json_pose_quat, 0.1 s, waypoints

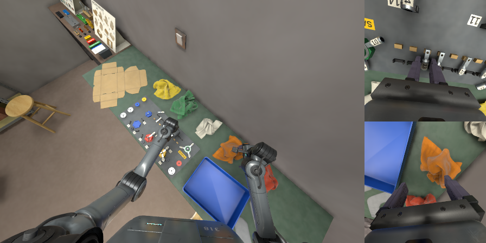R 300 -330 203, 0 0 -100, 100 0 0, 94. L 459 84 38, 0 0 -100, 67 74 0, 26. Base. Camera 216 4 928, 36 2 -93, 7 -100 0
{"right": {"position": [0.300, -0.330, 0.203], "rotation": [0.001, -0.708, -0.706, 0.001], "gripper": 0.094}, "left": {"position": [0.459, 0.084, 0.038], "rotation": [0.000, 0.357, 0.934, -0.001], "gripper": 0.026}, "base": [0.000, 0.000, 0.000]}

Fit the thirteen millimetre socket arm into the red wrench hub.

{"right": {"position": [0.299, -0.330, 0.203], "rotation": [0.000, -0.707, -0.708, 0.001]}, "left": {"position": [0.459, 0.084, 0.037], "rotation": [0.000, 0.361, 0.932, -0.001], "gripper": 0.000}, "base": [0.000, 0.000, 0.001]}
